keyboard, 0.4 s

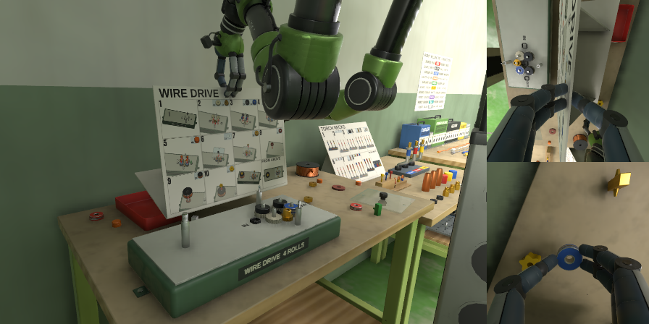R 80 293 1126, 0 100 0, 97 0 -23, 28, tips 0 -22 145, 12 23 146, -12 23 147. L -39 11 818, 0 100 0, -64 0 77, 0, tips 0 8 145, 12 -8 146, -12 -7 146. Base. Camera 360, 1 24 97, 100 -3 0

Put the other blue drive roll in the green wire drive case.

R> d49 r61 s50 q10 x15
